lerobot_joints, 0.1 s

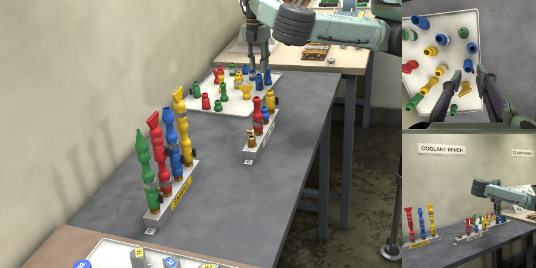R joints -39 108 84 115 71 88 39, 629 -152 80, -1 1 -100, -90 43 1, 32. Torso joints 617. Base. Camera 540 1376 717, 18 -84 -50, -98 -14 -12
{"j1.pos": -39.1, "j2.pos": 107.6, "j3.pos": 84.0, "j4.pos": 115.0, "j5.pos": 71.3, "j6.pos": 88.3, "j7.pos": 38.8, "grip.pos": 27, "t1.pos": 617.3, "forward.pos": 0.0, "left.pos": 0.0, "turn_left.pos": 0.0}

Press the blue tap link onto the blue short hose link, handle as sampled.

{"j1.pos": -38.9, "j2.pos": 107.3, "j3.pos": 84.3, "j4.pos": 115.1, "j5.pos": 71.8, "j6.pos": 87.7, "j7.pos": 38.6, "grip.pos": 27, "t1.pos": 617.4, "forward.pos": -0.1, "left.pos": 0.0, "turn_left.pos": 0.0}
